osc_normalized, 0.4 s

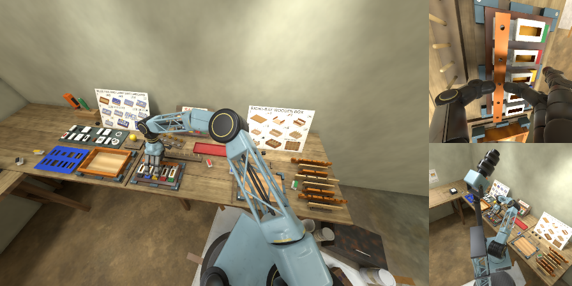R 178 803 65, -22 -10 -97, -87 -44 24, 13, tips 0 -21 158, 30 95 177, 0 15 161, -30 94 176. Base. Head 35 52. Camera 1 247 864, 50 35 -79, 58 -82 0

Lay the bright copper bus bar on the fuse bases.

[-0.021, -0.009, -0.003, -0.008, 0.009, 0.001, 0.99, 0.000, 0.000, 0.000, 0.000, 0.000, 0.000, 0.000, 0.000, 0.000, 0.000, 0.000, 0.000, 0.000, 0.000, 0.000, 0.000, 0.000]
